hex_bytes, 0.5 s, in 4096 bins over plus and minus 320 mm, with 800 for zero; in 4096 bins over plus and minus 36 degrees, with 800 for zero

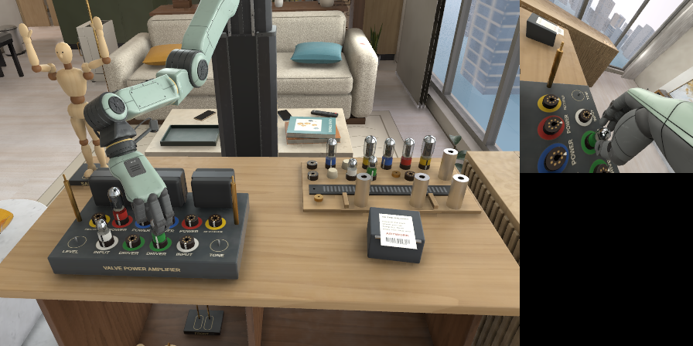R -257 571 716, -2 100 -2, 61 0 -79, 28, tips 20 32 148, 31 79 150, 8 80 150, -13 51 69. Base. Camera 703, -2 53 85, 100 4 0

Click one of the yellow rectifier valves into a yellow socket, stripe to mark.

8FA8036D77FB7F8803A137FF7D480780082F80080082B8008017F8832800800800
